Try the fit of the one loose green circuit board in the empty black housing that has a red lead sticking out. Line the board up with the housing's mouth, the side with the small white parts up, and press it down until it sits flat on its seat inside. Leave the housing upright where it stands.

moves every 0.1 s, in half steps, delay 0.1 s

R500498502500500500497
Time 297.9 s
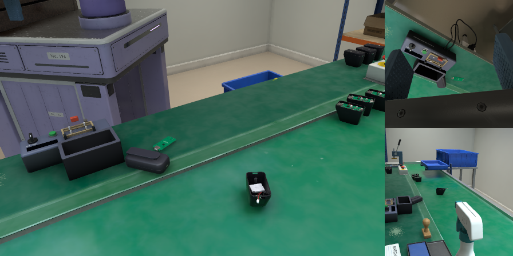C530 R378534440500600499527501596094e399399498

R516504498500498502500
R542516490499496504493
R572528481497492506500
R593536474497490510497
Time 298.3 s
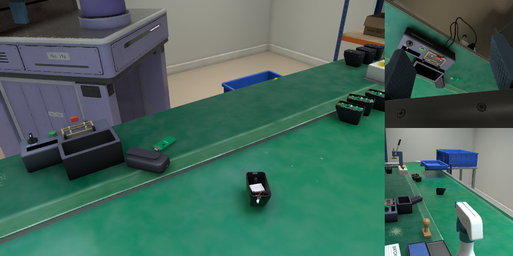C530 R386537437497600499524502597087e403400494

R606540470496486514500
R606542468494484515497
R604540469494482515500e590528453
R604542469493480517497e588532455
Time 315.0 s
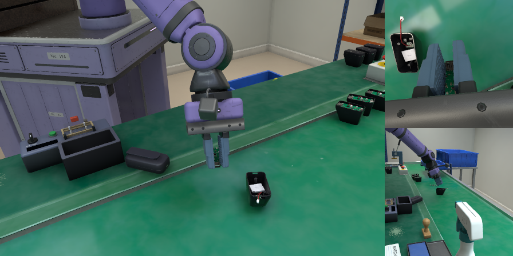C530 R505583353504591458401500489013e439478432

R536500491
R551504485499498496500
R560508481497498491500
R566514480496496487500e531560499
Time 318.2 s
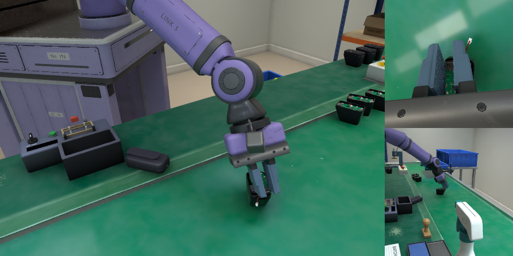C530 R527593346522586455403517484013e449498431

R498496502504500499500
R496496501508502501500
R494496501504506503500
R494494501499510504500
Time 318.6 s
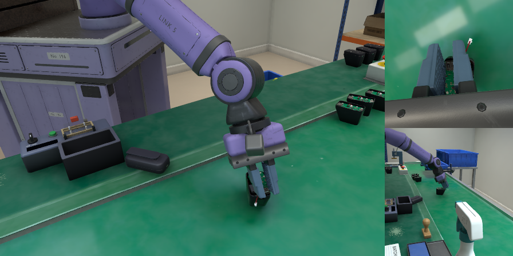C530 R526593346521588457402517487013e449499431

R492494501497512506500
R492496501497512508500
R494498501496512512500
R494498501496512514500
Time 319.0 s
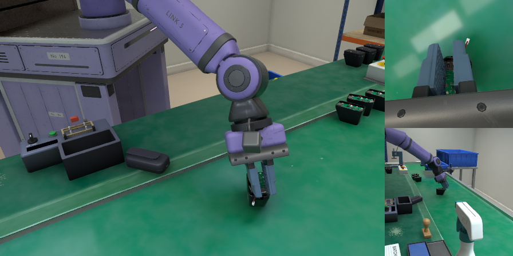C530 R525593346512588454401511495013e453498432

R493498503496512514500
R493498503496510514500
R495498503498506512500
R497498504498504510500
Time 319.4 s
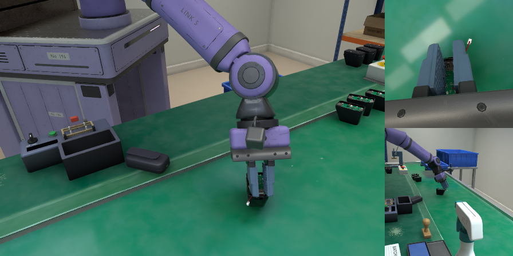C530 R524593346500588452400501502013e459499435

hold
R500496502
hold
hold
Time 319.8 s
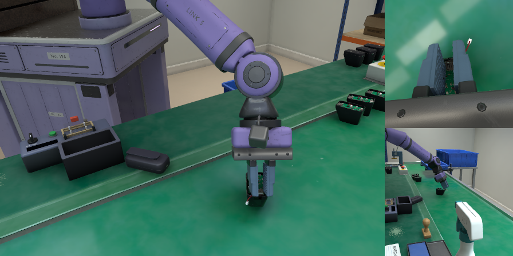C530 R524593346497587451400499503013e460499435

hold
hold
R498496502500502498500
R496496501500506498500
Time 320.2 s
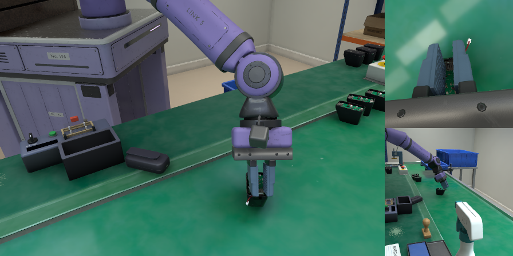C530 R524593346498587451400499504013e460499435

R493496503498506498500
R495496503498508500500
R493496503498508500500
R496496501500508502500
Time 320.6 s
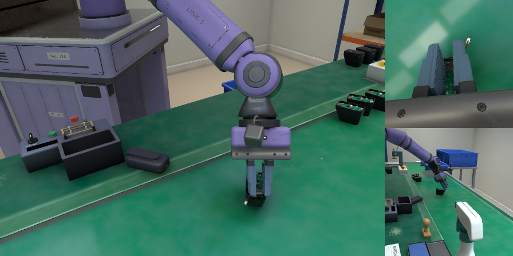C530 R523593346496587451400500509013e461498435

R494496501500506502500
R495498503500506502500
hold
hold
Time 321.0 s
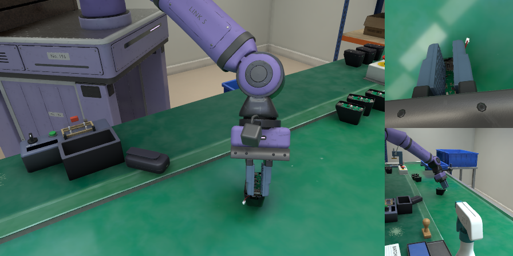C530 R522593346492587451401499513013e462499436

hold
hold
hold
R500498502498500502500
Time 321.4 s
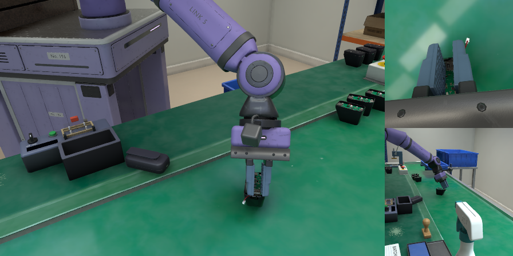C530 R522593346492587451401499513013e462499436

R500498502496500501500
R500500502495502503500
R500500502497504504500
R499500504499504504500
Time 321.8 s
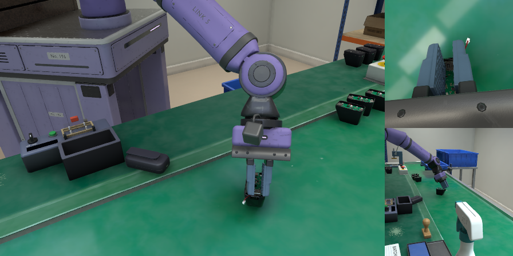C530 R522593346490586449401497514013e464499437

R497500504500504502500
hold
hold
R500498502499500492500
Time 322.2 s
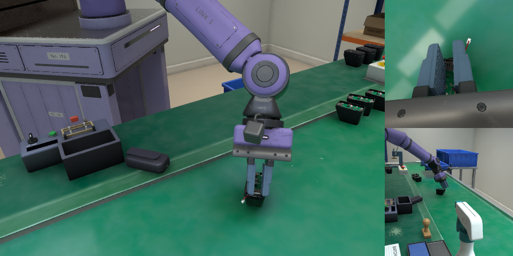C530 R522593346488585449401496516013e464499437

R498496502498498484500e470484487
R498494502498498484500
R498494502498502488500
R497494504497508493500
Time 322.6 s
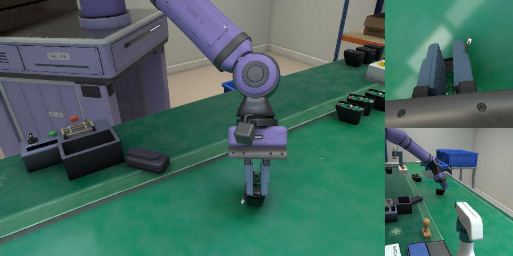C530 R522593346497585448402506516013e460496435

R493494503498512500500
R493496503500512502500
R493498503499510504500
R494498501499506504500
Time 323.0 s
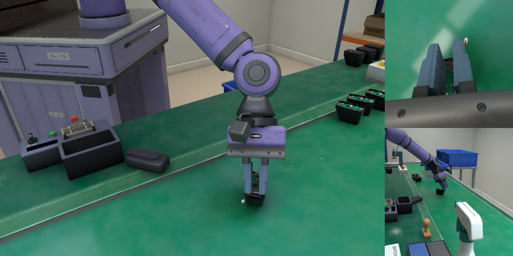C530 R521593346492585448403506524013e461496436

R498496502499504504500
hold
hold
hold
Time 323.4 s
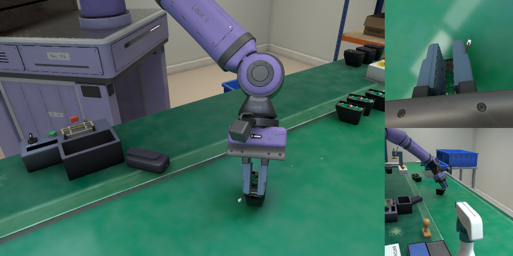C530 R521593346490585448403504526013e462497436

hold
hold
hold
hold
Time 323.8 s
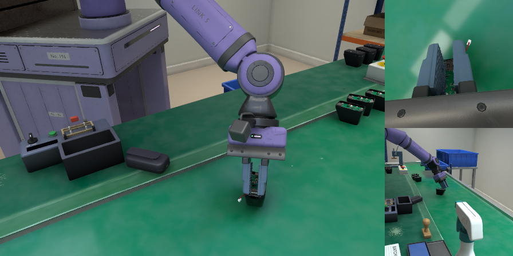C530 R521593346490585448403504526013e462497436

R499496504499502504500
R499496504499502508500
R499498504499502508500
R498498502499502506500
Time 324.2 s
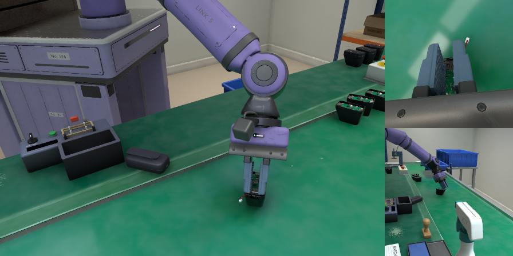C530 R521593347486584448404500527013e465498437

R497500504499500504500
R497500504500500502510
R497500504500500502504
hold
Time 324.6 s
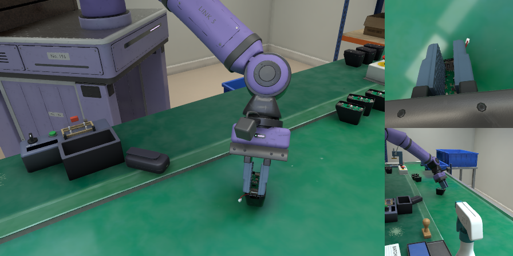C530 R521593347484584448404498527023e465499437

hold
R500496502
R500490502
R500486502502500498500
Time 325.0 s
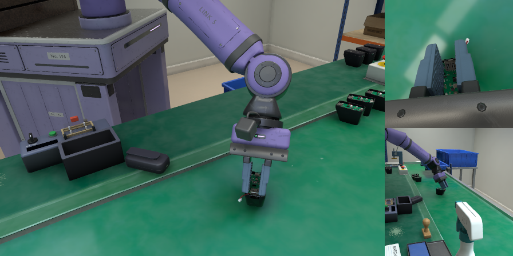C530 R521593347483584448404498527017e465499438

R501486506511496494500
R503492509520494491500
R501494506515496494500
R499496504
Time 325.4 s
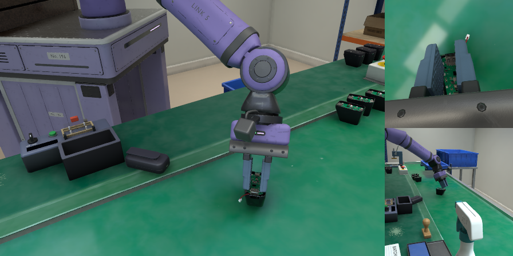C530 R522591348489589456403500524017e462499436

hold
R498496502
R500496502500500498483
R503498509502494498500
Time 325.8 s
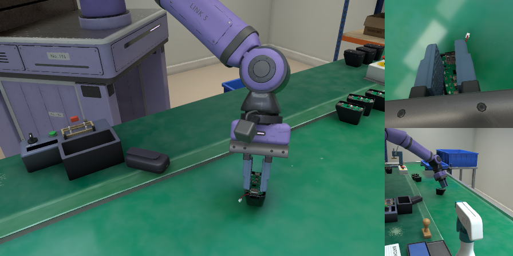C530 R522591348489589456403500524017e462499436

R504500515502488498500
R502504514504490499500
R501506508504494499500
R501506504
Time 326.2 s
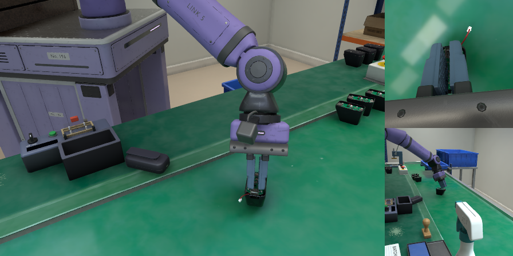C530 R522593350493591458402500518000e460498435

R499506504
R497506504
R498504502
R498502502
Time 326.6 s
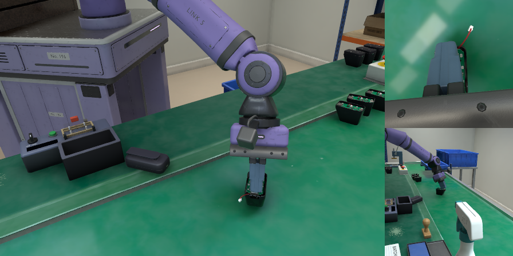C530 R522594350493591458402500517000e460499435

hold
R498504502
hold
R497504504500504500500
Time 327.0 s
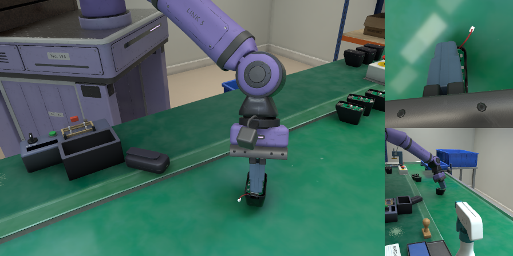C530 R522594350493591458402500517000e460499435

R497504504500508500500
R495506503500512500500
R495506503500514500500
R495506503500516500500
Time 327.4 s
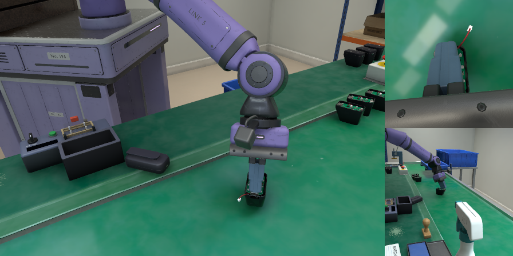C530 R522594350490591459403501525000e462500436

R495508503500518500500
R495508503500518500500
R495508503500516500500
R495508503498516500500
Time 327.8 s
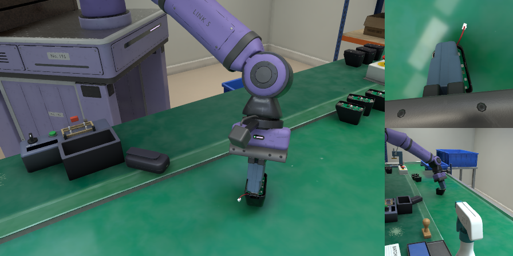C530 R522594350485591461407501537000e464502437

R495508503498516500500
R495510503500516500500
R495510503500518498500
R495510503500518498500
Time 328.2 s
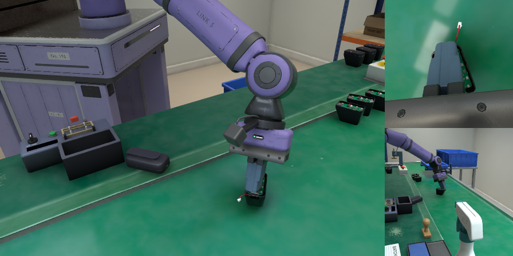C530 R521594350481591463412502548000e466503438

R493510503500516500500
R495512503500516500500
R493512503500518500500
R493512503500518500500
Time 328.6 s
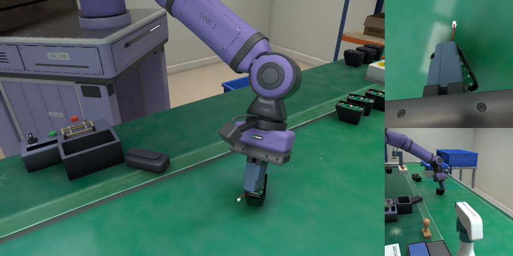C530 R521594351478591465419503558000e468506438

R493512503500516500500
hold
R495512503500504502500
hold
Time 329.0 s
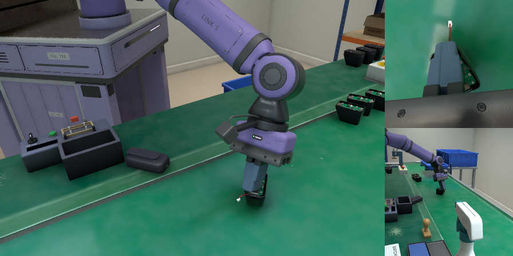C530 R521594351476591467423503564000e469508439

hold
hold
hold
R496510501495498505500e502512500
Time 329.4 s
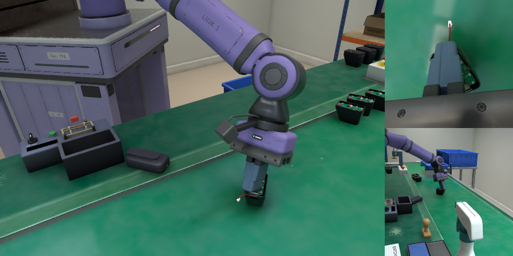C530 R520594351476591467424503564000e469508439

R498506502490496511500
R497504504488496512500
R499502504490496513500
R497502504
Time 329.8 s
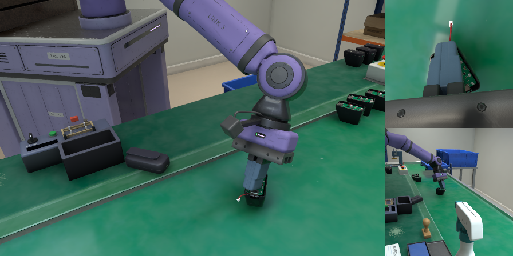C530 R521594351470587461422501562000e471507440

R497502504497498504500
hold
R497502506500500502500
hold
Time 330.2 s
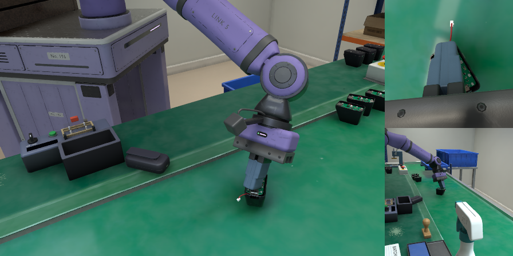C530 R521594351469586459421501562000e472506440

hold
R499504506
hold
hold
R501504506
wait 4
R499502506500500498500
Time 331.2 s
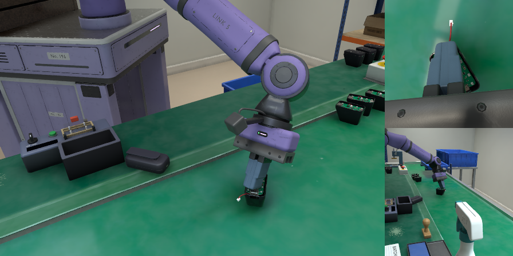C530 R521594351468586459421500562000e472507441

R499500506
R499498506
hold
R497496504
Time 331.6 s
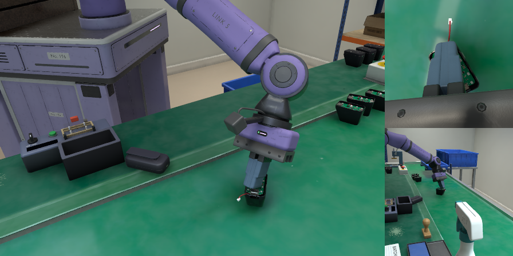C530 R521594352469586459421501562000e472505440

hold
R498498502
hold
R498500502
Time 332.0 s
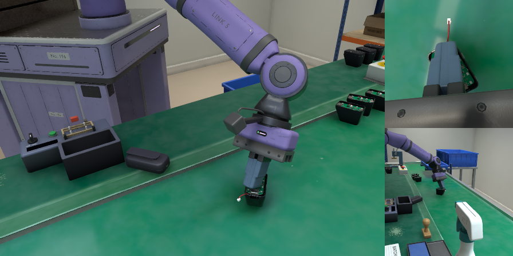C530 R521594352469586459421501562000e471505440

R498502500
hold
hold
R500504502
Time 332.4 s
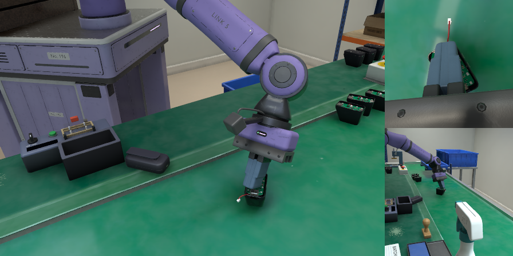C530 R521594352469586459421501562000e471506440

hold
hold
hold
hold
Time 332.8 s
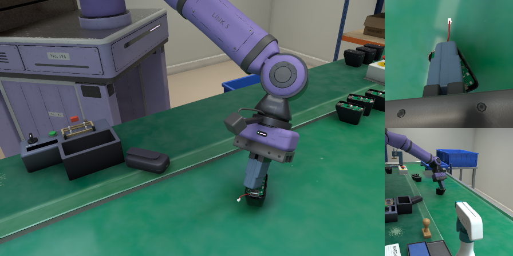C530 R521594352469586459421501562000e472506440

R498500502
R498496502500498500500
R500490500500492502500
R501486496500484502521
R500482490500474500500
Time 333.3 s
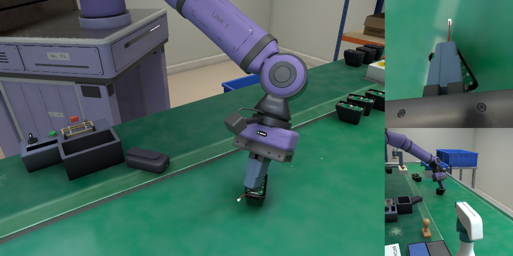C530 R521593351470586458419500558000e471504440

R498484486500468498500
R500490486502466498500
R500494486502468498500
R498496490500474500500
